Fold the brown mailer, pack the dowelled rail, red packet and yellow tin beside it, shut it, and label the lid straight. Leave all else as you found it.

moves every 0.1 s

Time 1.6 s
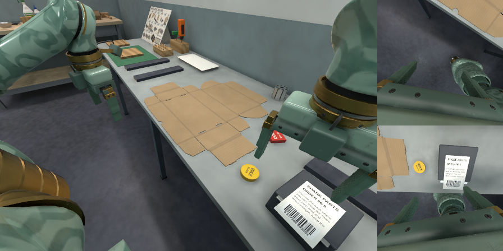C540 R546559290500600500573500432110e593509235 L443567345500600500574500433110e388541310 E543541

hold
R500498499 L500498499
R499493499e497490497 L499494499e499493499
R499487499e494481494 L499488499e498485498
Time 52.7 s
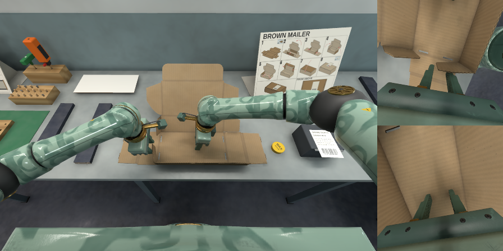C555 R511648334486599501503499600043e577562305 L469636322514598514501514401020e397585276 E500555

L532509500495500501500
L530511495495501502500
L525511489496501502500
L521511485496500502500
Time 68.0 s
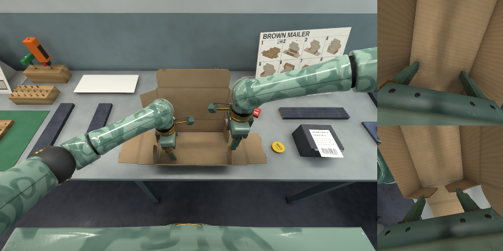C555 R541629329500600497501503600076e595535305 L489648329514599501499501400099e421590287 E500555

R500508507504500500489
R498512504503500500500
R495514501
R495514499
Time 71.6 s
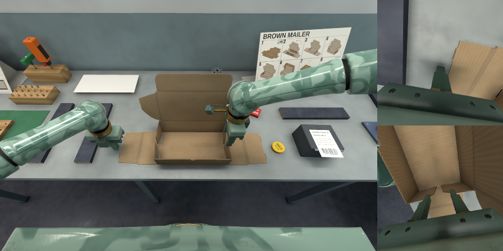C555 R538631330499600502501498600049e594536305 L429649328500600500600500499000e387578271 E500555

L501502502
hold
hold
L500503502
L500504502
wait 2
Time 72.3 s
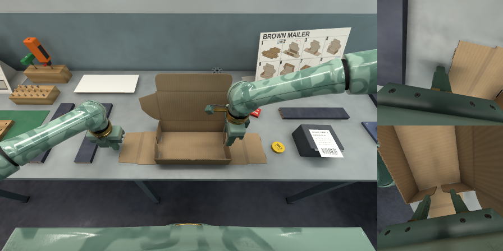C555 R538631330499600502501498600049e594536306 L429649328500600500600500499000e387578271 E500555

L503503501
L507502501
L510501501
L511500500
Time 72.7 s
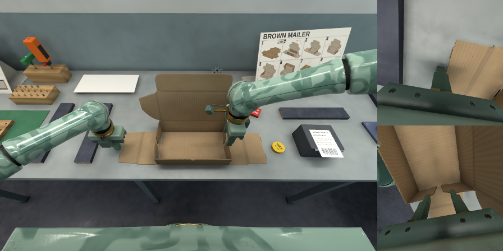C555 R538631330499600501501499600049e594536305 L431649328500600500600500499000e388579272 E500555

hold
L502498501
L501492502500500504500
L502487502500500508500
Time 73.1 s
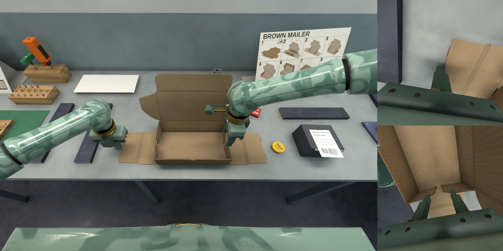C555 R538631330499600502501499600049e594536305 L432647328496600500600504499000e388579272 E500555

L503484502500500510500
L504483501499500509500
L506483502499500508500
L508484502499500505500
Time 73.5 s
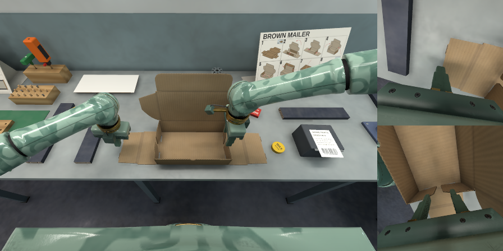C555 R538631330499600502501498600049e594536305 L434640328484599500599516499000e390577277 E500555

L510486502499500499500
L510489501500500493500
L508492501501500486500
L506496501501500481500
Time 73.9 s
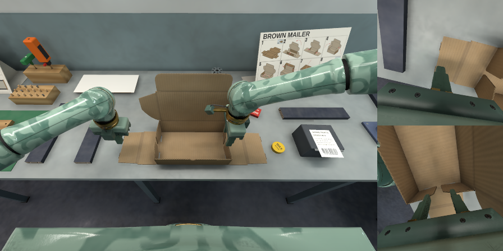C555 R538631330499600502501499600049e594536305 L437635327498600501600502499000e389575277 E500555

L503499502502500478500
L501502502502501476500
L500505501502501473500
L501507502503501472500
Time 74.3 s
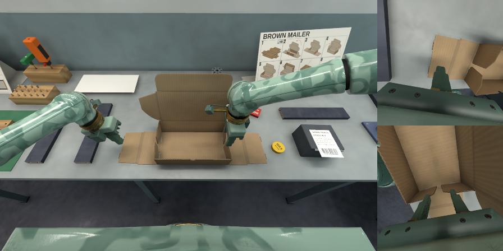C555 R538631330499600502501499600049e594536305 L438636327533594503594467498000e382575267 E500555

L503508503503501471500
L505508503503501473500
L503505502502500483500
L502503502501500493500
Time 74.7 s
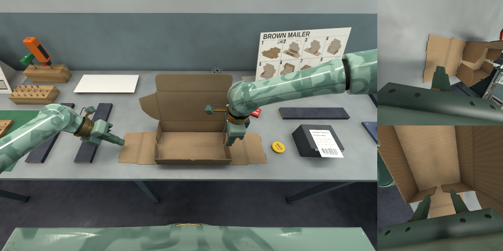C555 R538631330499600502501498600049e594536305 L439638328560580505580440495000e380578260 E500555

L501501502
hold
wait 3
L502501501
hold
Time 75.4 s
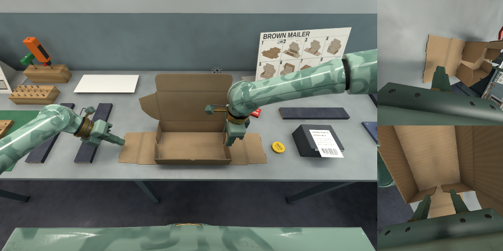C555 R538631330499600502501499600049e594536305 L439639328560580505580440495000e381578259 E500555

hold
hold
L494502502499499512500
L488503501498499524500
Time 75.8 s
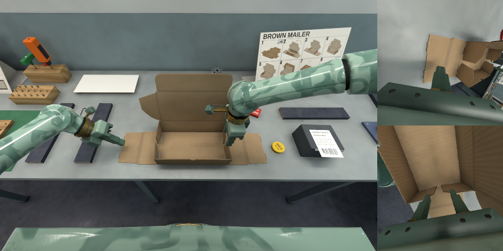C555 R538631330499600502501498600049e594536305 L439639328555583505583445496000e380577260 E500555

L484504501497499530500
L483508500497499531500e508499517
L483517501496499530500
L485524501496499528500
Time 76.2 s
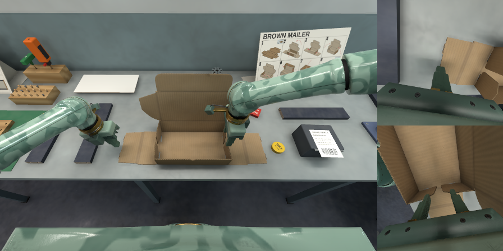C555 R538631330499600502501498600049e594536305 L432643327516599502599484498000e383576267 E500555

L491520501497499518500
L498513501
L500508501499500502500
L501507501
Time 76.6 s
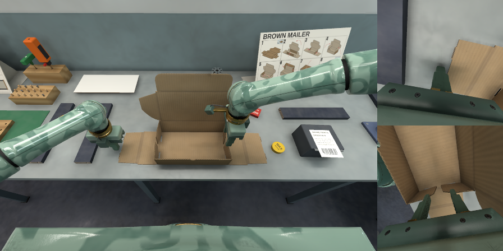C555 R538631330499600502501498600049e594536305 L429649327500600500600500499000e387579271 E500555

L501504501
L501503501
hold
hold
L505502501
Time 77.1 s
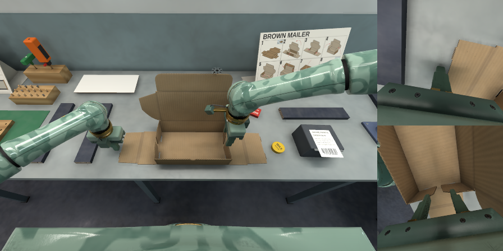C555 R538631330499600502501498600049e594536305 L429649328499600500600501499000e387579271 E500555

L508502501
L511501501
L511501501
L508500501
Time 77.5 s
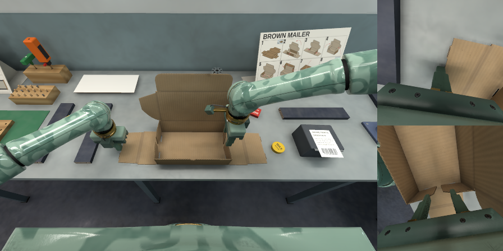C555 R538631330499600502501499600049e594536305 L432649327499600500600501499000e389580272 E500555

L504498501
L504493501500500503500
L504487501500500507500
L506483501500501508500
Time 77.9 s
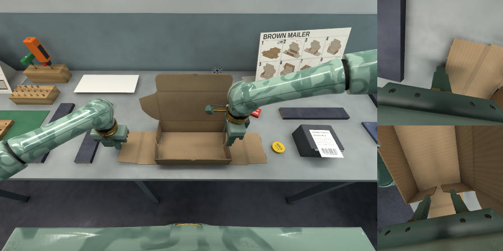C555 R538631330499600502501498600049e594536305 L432645327492600500600508499000e389579273 E500555

L508482502500501508500
L509483502499500507500
L511484502499500504500
L513486501500500498500
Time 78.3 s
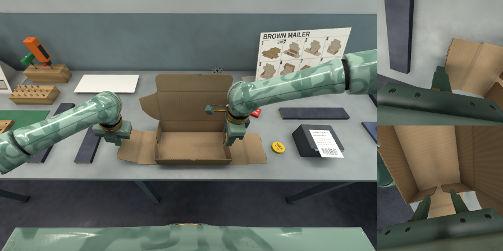C555 R538631330499600502501498600049e594536305 L435638327482598500598518499000e392577278 E500555

L514488501500500491500
L511492501501500485500
L509496501501500480500
L506499501502500477500
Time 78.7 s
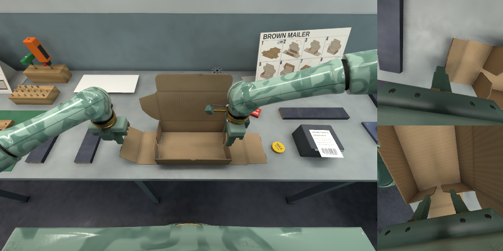C555 R538631330499600502501498600049e594536305 L438635327504600501600496498000e388576275 E500555

L504502501502500475500
L502505501502501473500
L502507502502501471500
L504508502503501471500
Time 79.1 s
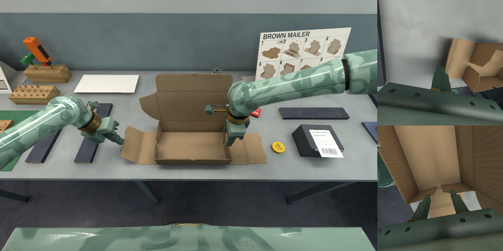C555 R538631330499600502501498600049e594536305 L439637327542591504591458497000e381576264 E500555

L506508502503501472500
L505506502502501482500
hold
hold
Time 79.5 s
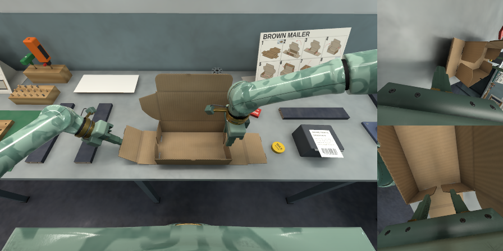C555 R538631330499600502501499600049e594536305 L440639327560580505580440495000e381579259 E500555

hold
L507501501501500496500
L513502501502500491500
L515502501502501491500
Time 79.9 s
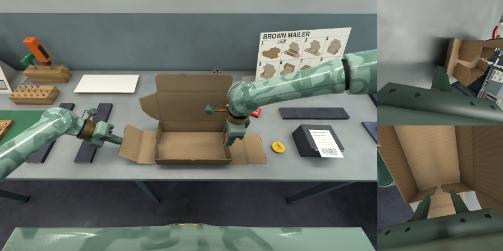C555 R538631330499600502501499600049e594536305 L443639327566575506575434494000e382581258 E500555

L515500501502501494500
L516496501503500499500
L519495501504500503500
L520493501503499506500
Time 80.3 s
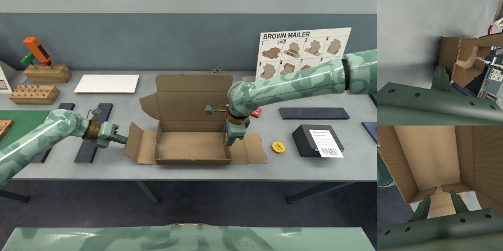C555 R538631330499600502501499600049e594536305 L449637327566574510575434490000e383582258 E500555

L520491501501499508500
L521489501499499510500e505500512
L523488501499499512520
L523489502500498511500
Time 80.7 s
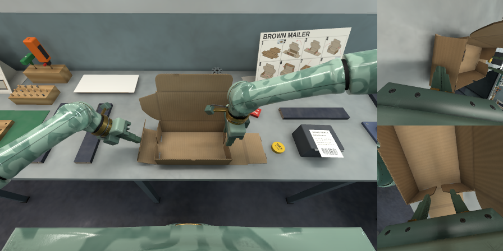C555 R538631330499600501501499600049e594536305 L457632327555583511584446491015e384582262 E500555

R504514499499500499492 L521491502500499508540
R504515499 L519494502499499505500
R503514500 L519495501499500504520
L517496502500500503500
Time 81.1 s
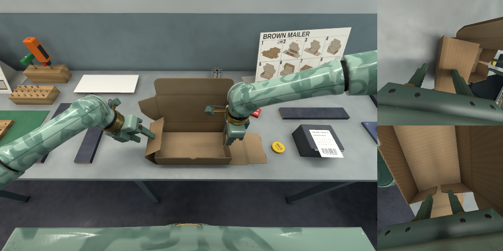C555 R538632330499600502501498600038e594537305 L465629327548587512588452492060e388582268 E500555

L516497502500500502510
L516501502500500502500
L516503502500499502500
L511503502
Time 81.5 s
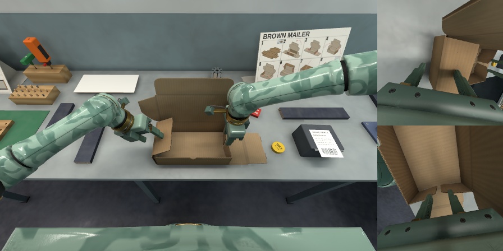C555 R538632330499600502501498600038e594537305 L471629328546588512589455493070e392584271 E500555

L504502501500500501500
hold
hold
hold
L506502501499500500488
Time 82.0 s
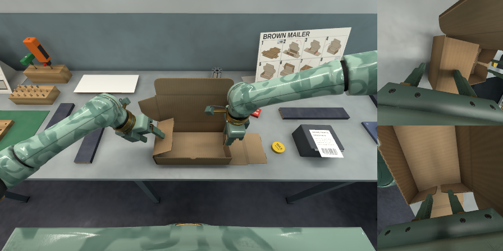C555 R538632330499600502501498600038e594537305 L471629328546588512589455493070e393584272 E500555

L510503500499500501500
L511505500500499503500
L510507500500499507491
L507511500501498514500
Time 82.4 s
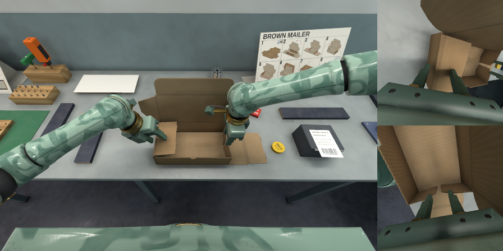C555 R538632330499600502501498600038e594537305 L475631327539591513592461494049e396586274 E500555

L503515500503497520492
L499517500506497522500
L496518501509496521492
L498518507512496518500
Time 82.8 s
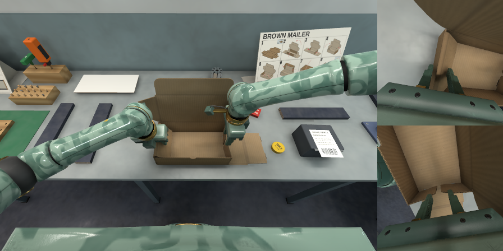C555 R538632330499600502501498600038e594537305 L475637327511596525599489497034e404587279 E500555

L500518513515496515505
L501515514516497509500
L500512511516499504500
L497508507512500501500
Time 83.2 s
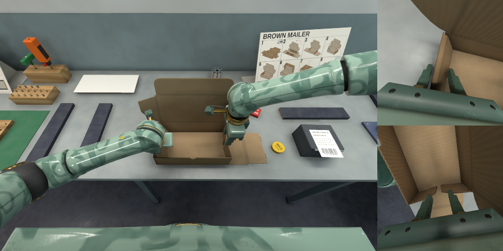C555 R538632330499600502501498600038e594537305 L475643331500589546600500500039e409592278 E500555

L494504505508500500481
L493502503
L493502503501500501465
L492503503
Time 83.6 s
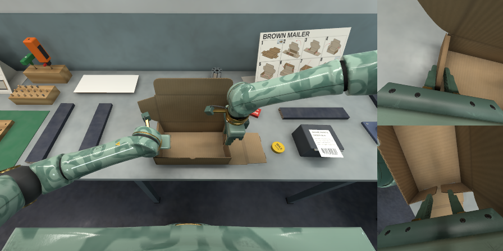C555 R538632330499600502501498600037e594537306 L473642332502586550600499499013e406592276 E500555

hold
hold
hold
hold
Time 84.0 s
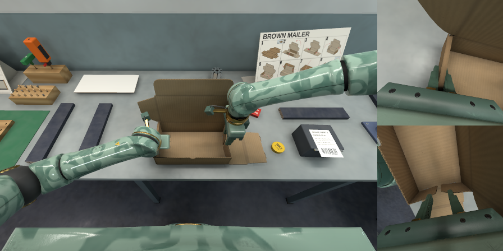C555 R538632330499600502501498600037e594537306 L473643332501586550600500499009e406592276 E500555

L498507502499499501508
L498509502
L498513502499499501508
L498515502
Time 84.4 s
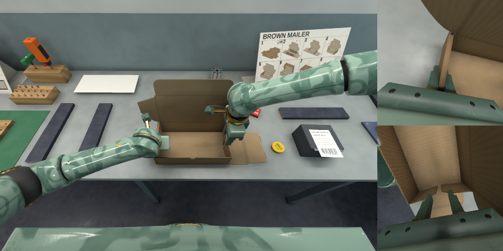C555 R538632330499600502501498600038e594537306 L473645332501586550600500499010e406592275 E500555

L498516502
L498516502
L498515502
L498514502501499500508
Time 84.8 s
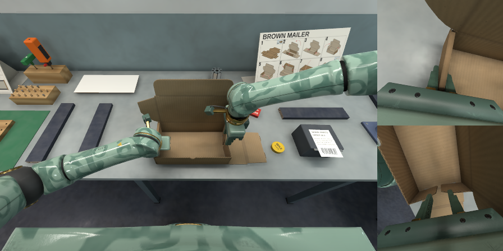C555 R538632331499600502501498600037e594537306 L473646332501588548600500499010e407592276 E500555

L498513503
hold
R506511500499500499496 L498512503502500501490
R516499500500499499500 L498510503
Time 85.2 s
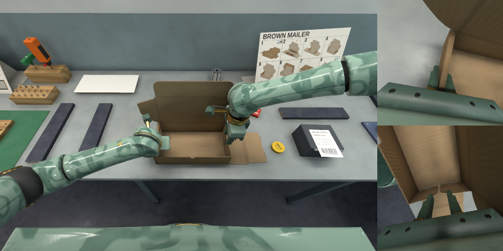C555 R539632330499600503501497600032e594537305 L473646332501588548600500499009e407592275 E500555

R527484500501499499487 L498508503
R532478499503504500500 L498507503
R532481499505510500497e535494478
R531492500504518500500
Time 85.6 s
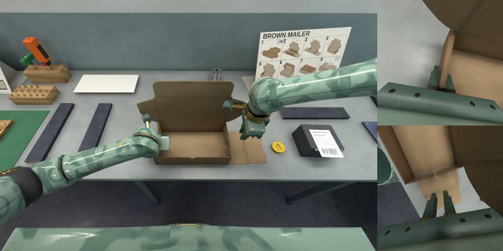C555 R552624329500600508510492599016e606532298 L473646331501588548600500499009e406592275 E500555

R529500501502525501497
R525505501501530502500
R522507501500533502497
R521508501499534502500e512507489
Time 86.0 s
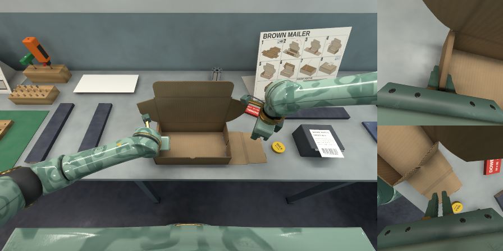C555 R563626329501600509552492585010e614533292 L473646331501588548600500499009e406592275 E500555

R521507501499534502500e512511488
R522507501499534502500
R521508501499534503496
R521508501499534503500
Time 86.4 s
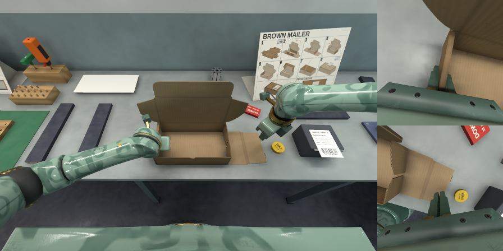C555 R572629329501600507587496550003e619537287 L473646331501588548600500499009e406592275 E500555

R521508501499533502495
R520511501498531502500
R517516501497528502500
R514525501496521501500
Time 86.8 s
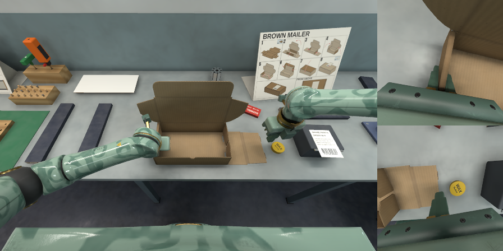C555 R580635329500600504600499509000e621539284 L473646331501588548600500499009e406592275 E500555

R511531501496513500500
R506522501497506500500
R502509501
hold
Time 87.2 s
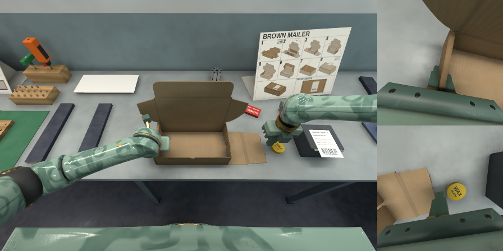C555 R582642329500600500600500501000e619544286 L473646331501588548600500499009e406592275 E500555

hold
R499508499500500500500
R499515498
R500515498
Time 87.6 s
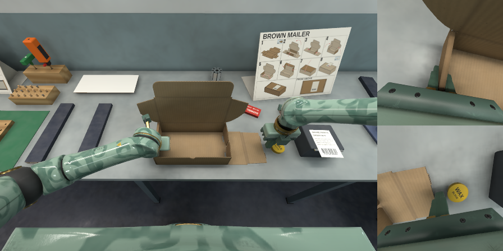C555 R582646329500600500600500501000e619546286 L473646331501588548600500499009e406592275 E500555

R500510500
R500508501
R499507501
R499504500
